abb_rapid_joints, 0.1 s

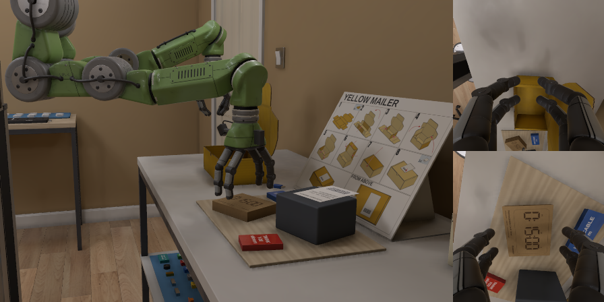R joints 22 -12 90 20 42 -122 -6, 496 -365 846, 0 0 -100, 90 43 1, 111, tips 18 -64 147, 18 64 146, -18 63 146, -18 -63 146. L joints -1 8 82 24 69 -152 -114, 566 170 962, 0 -8 -100, 100 0 0, 28, tips 19 22 146, 18 -22 146, -18 -22 146, -18 22 147. Torso joints 664. Base. Camera 159 -1356 1123, 28 94 -18, 96 -28 0
T_ROB_R: MoveAbsJ [22.2,-11.5,90.4,19.7,42.2,-121.7,-5.8], vmax, fine, tool0;
T_ROB_R: g_MoveTo 111.1;
T_ROB_R: Set_thumb [18.3,-63.6,146.7];
T_ROB_R: Set_index [18.4,63.6,146.4];
T_ROB_R: Set_middle [-18.4,63.3,146.4];
T_ROB_R: Set_ring [-18.4,-63.3,146.4];
T_ROB_L: MoveAbsJ [-0.7,7.9,82.3,24.3,68.8,-151.9,-113.9], vmax, fine, tool0;
T_ROB_L: g_MoveTo 27.8;
T_ROB_L: Set_thumb [18.9,22.2,146.4];
T_ROB_L: Set_index [18.4,-21.6,146.4];
T_ROB_L: Set_middle [-18.4,-22.0,146.5];
T_ROB_L: Set_ring [-18.4,21.9,146.6];
Set_torso [664.3];
Set_base [0.0,0.0,0.0];

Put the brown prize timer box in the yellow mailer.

T_ROB_R: MoveAbsJ [22.2,-11.1,85.9,20.8,39.6,-117.2,-8.4], vmax, fine, tool0;
T_ROB_R: g_MoveTo 111.4;
T_ROB_R: Set_index [18.4,64.0,147.1];
T_ROB_R: Set_middle [-18.4,63.7,147.1];
T_ROB_R: Set_ring [-18.4,-63.7,147.1];
T_ROB_L: g_MoveTo 27.7;
T_ROB_L: Set_thumb [18.9,21.8,146.4];
T_ROB_L: Set_index [18.4,-22.1,146.3];
T_ROB_L: Set_middle [-18.4,-22.2,146.5];
T_ROB_L: Set_ring [-18.4,21.2,146.1];
